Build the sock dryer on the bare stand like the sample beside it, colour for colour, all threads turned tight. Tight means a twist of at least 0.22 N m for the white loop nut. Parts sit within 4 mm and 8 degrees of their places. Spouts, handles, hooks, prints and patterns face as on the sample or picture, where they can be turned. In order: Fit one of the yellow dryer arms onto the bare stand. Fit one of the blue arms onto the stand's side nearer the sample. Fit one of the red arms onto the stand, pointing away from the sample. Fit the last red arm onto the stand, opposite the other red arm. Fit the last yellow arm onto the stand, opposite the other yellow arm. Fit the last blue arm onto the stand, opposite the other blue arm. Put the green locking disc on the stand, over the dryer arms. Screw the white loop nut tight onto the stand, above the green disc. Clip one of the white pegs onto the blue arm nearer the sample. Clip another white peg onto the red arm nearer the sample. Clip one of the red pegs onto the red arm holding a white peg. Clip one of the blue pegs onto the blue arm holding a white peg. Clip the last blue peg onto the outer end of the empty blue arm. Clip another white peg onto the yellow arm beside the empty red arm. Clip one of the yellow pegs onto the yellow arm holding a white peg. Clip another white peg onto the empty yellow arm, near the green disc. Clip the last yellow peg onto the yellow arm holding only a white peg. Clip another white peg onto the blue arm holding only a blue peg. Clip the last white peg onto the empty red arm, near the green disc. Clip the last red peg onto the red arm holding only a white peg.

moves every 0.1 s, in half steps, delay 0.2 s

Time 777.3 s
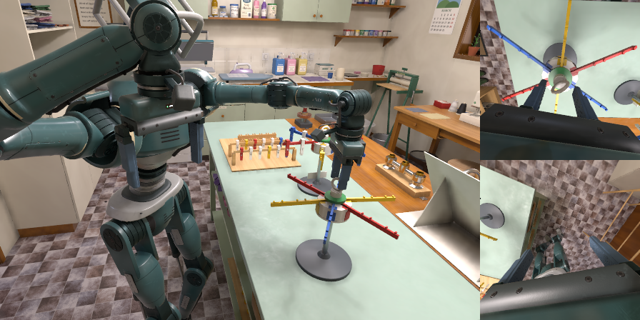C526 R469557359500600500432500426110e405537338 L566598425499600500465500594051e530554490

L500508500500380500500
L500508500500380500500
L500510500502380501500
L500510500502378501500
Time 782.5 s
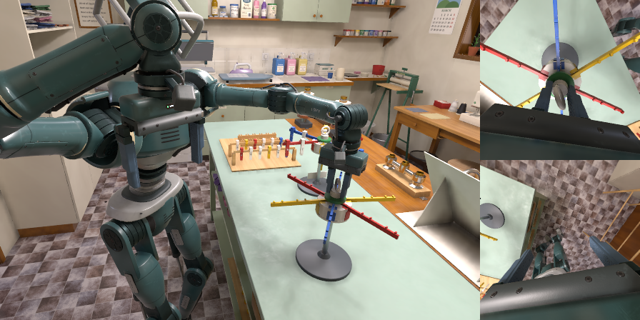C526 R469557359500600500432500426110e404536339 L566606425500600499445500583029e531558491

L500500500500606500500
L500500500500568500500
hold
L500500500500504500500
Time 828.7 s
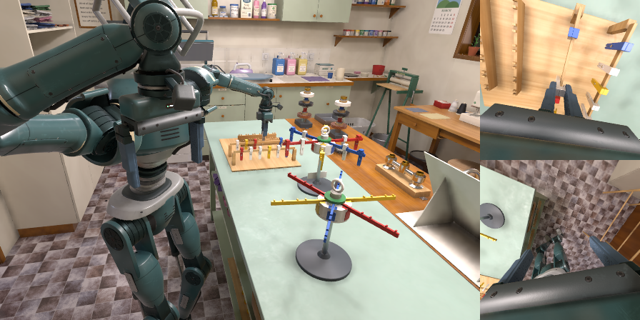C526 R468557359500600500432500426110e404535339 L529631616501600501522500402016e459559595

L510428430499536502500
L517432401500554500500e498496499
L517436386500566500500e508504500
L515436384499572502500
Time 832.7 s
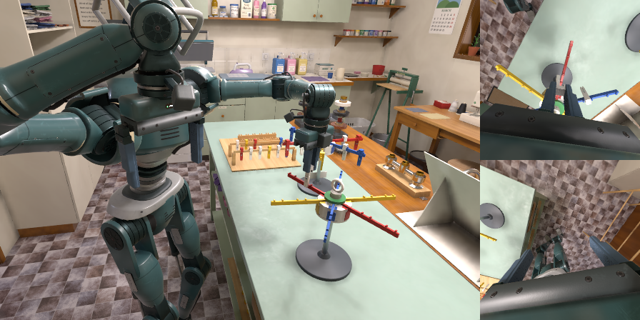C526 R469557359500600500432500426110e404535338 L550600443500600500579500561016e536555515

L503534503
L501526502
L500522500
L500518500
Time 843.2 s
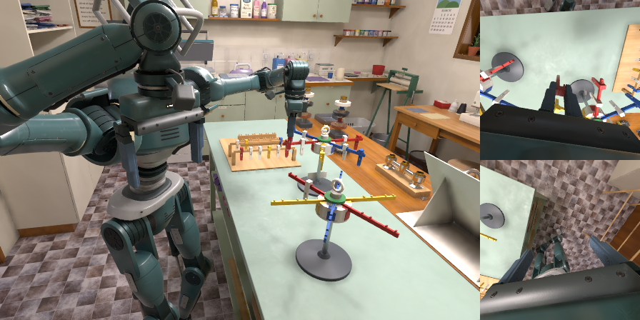C526 R469557359500600500432500426110e404535338 L542590488501600500521500598016e525557557

L491510383500578500500e541492395
L490512386498570501500e532498397
L490518412498552499500
L496512443498532499500
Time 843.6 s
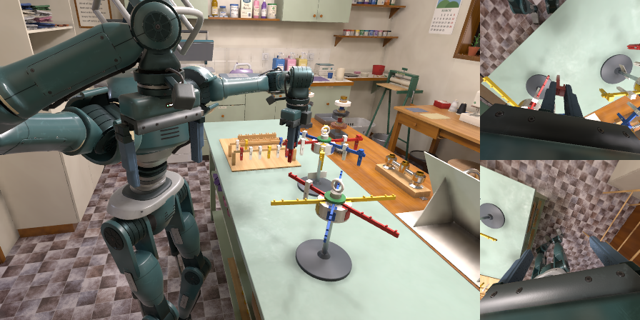C526 R468557359500600500432500426110e404536339 L540592463500600500570500571016e533555535

L497510474
L500504494500504500500
L500500500
hold
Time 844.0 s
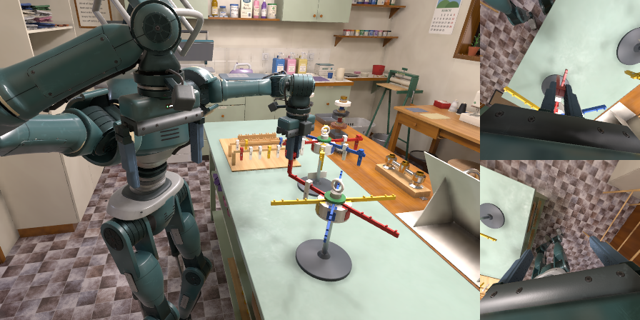C526 R469557359500600500432500426110e404535339 L539594455500600500580500560016e535555528

L502502501
L507518504498500499500
L512536508498502499500
L510548507
L507552504
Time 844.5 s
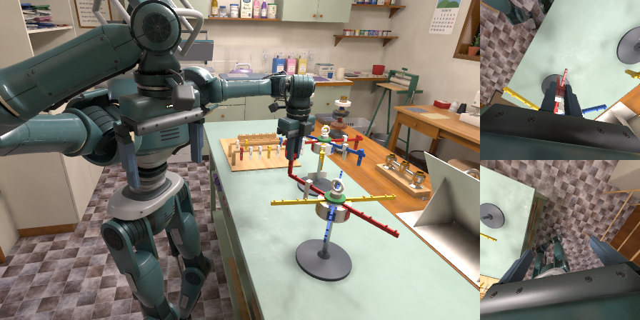C526 R468557359500600500432500426110e404535339 L540597456500600499580500560016e535557529

L506544502
L505534504
L503526503
L500524500
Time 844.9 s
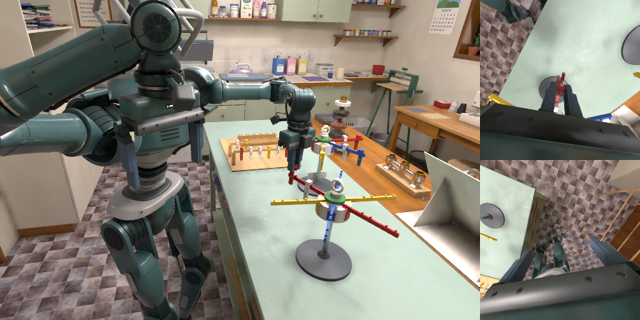C526 R469557359500600500432500426110e404535339 L542606456501600499580500559016e535562531

L499518498
L497516497
L495520494
L495520494
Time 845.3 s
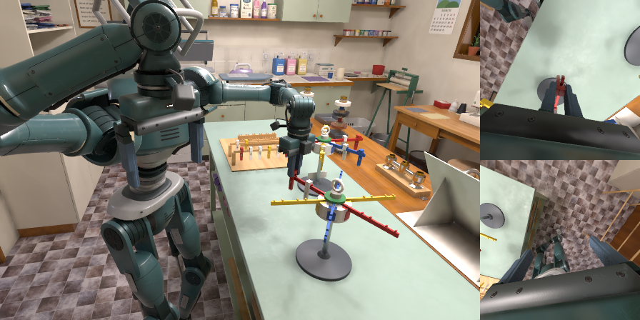C526 R468557359500600500432500426110e404535339 L542610457501600499580500560016e534563531

hold
L497510497
hold
hold
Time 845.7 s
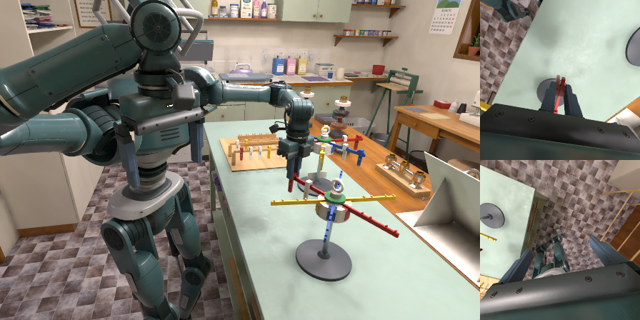C526 R468557359500600500432500426110e404535339 L541612456501600500580499560016e534564530

L499504498499502502511
L499500498
hold
L500496500
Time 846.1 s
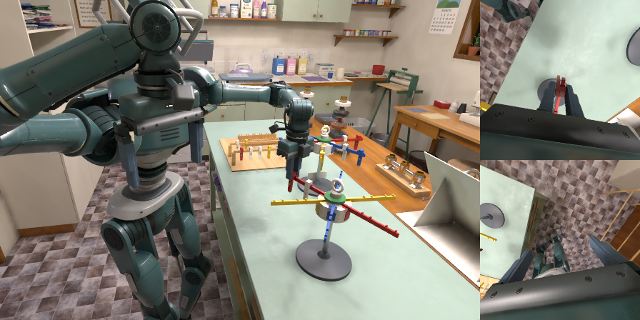C526 R469557359500600500432500426110e404536339 L541612456500600499581500559027e534564530

hold
hold
hold
hold
L500480500
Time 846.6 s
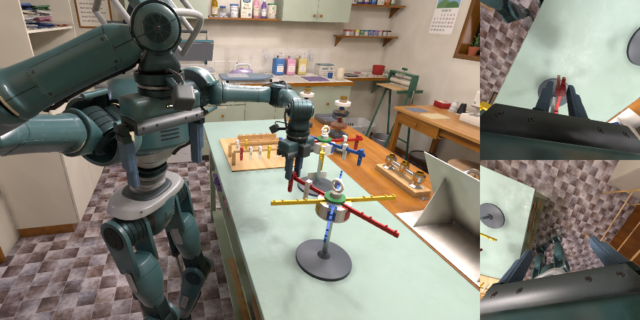C526 R469557359500600500432500426110e404535339 L541612456500600499581500559027e534564530

L499460504500498500500
L500450513500492500500
L502452528500484500505
L503468559500468500500
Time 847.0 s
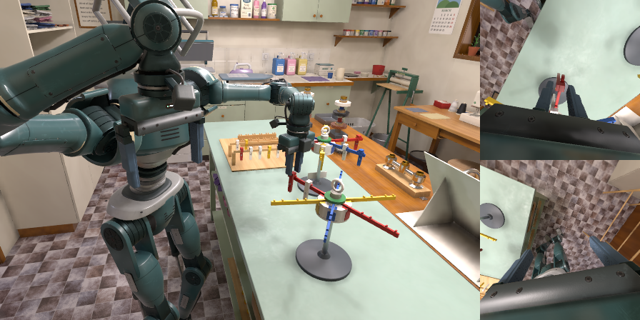C526 R469557359500600500432500426110e404535339 L541605457500600499579500561027e534561531

L506486592500448500500
L507498612500432500500
L507502619500424500500
L506502614501420502500
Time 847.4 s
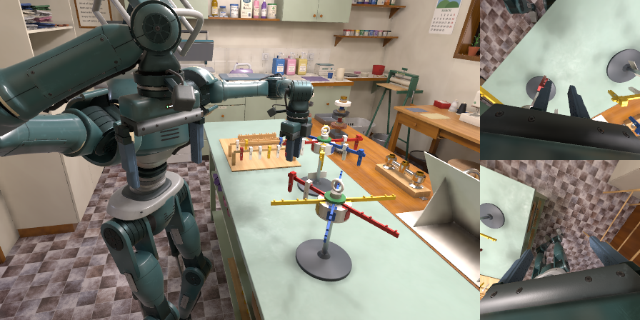C526 R469557359500600500432500426110e404536339 L542601474501600499554500584032e530560547

L507502610501418502500e439494593
L507502604500420500500
L506502602500420500500
L506502600502420501500
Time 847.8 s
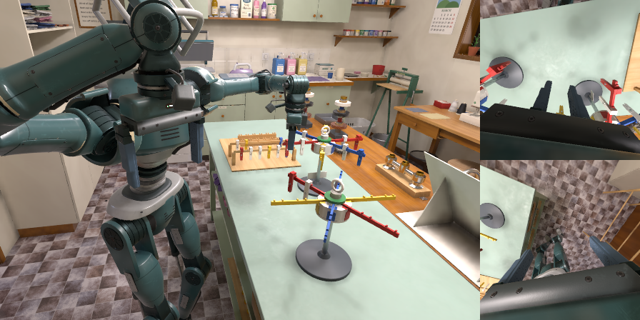C526 R469557359500600500432500426110e404535339 L544601498501600499498501600032e518559567

L507502596502420501500
L506502593502420501500
L506500593500420500500
L506500592500420500500
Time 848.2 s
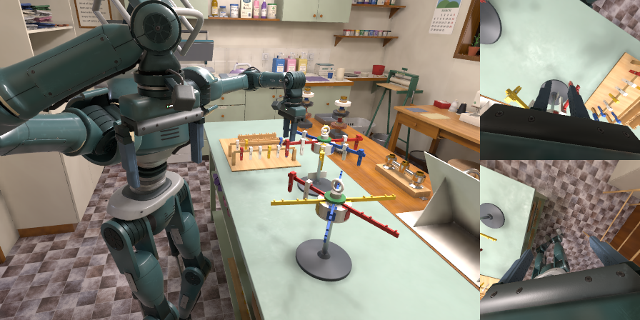C526 R469557359500600500432500426110e404535339 L545602518501600500443501582032e504559580

L507500590500420500500
L507502590502420501500
L506502592502420501500
L506502592500420500500
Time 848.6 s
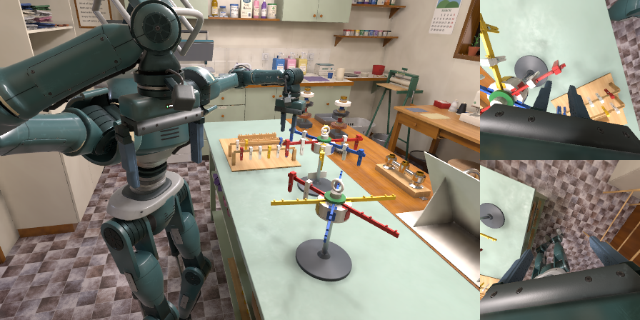C526 R469557359500600500432500426110e404535339 L546602538501600500407501536032e492559587

L506502592500420500500
L506502592500420500500e460500515
L506502593500420500500e467504513
L506508593500420500500
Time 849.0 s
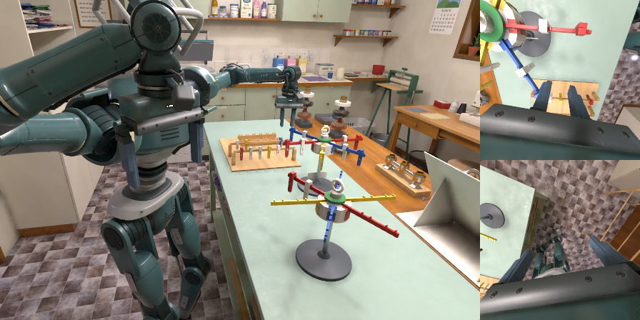C526 R468557359500600500432500426110e404535339 L548602557501600500402501478032e482558591

L505518595502420501500
L507542598502420501500
L506564600500422500500
L507578602500424500500
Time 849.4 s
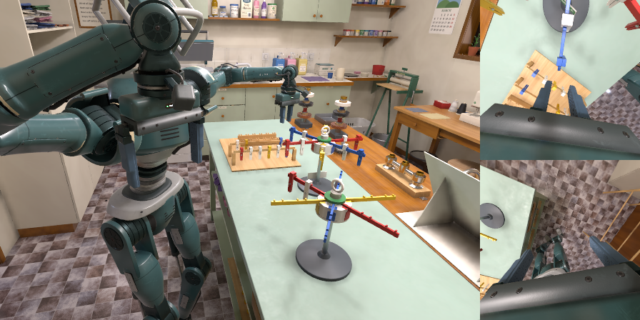C526 R468557359500600500432500426110e404535339 L549606577500600500431500428032e476558593

L508580600500426500500
L508582600502430501500e515508498
L508582600502434499500
L509578596501440498500
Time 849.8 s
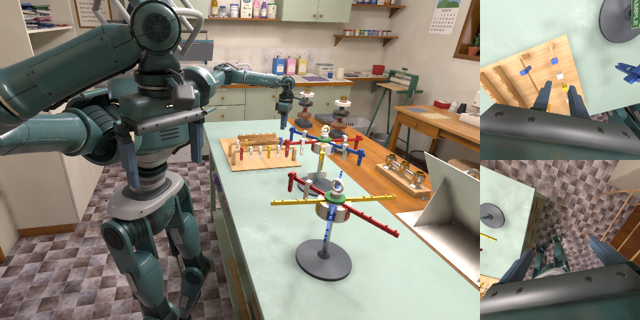C526 R468557359500600500432500426110e404535339 L550623599499600500479500402032e477558593

L508572588501448498500
L507556569502462499500
L507538546502476501500
L506518521500488500500
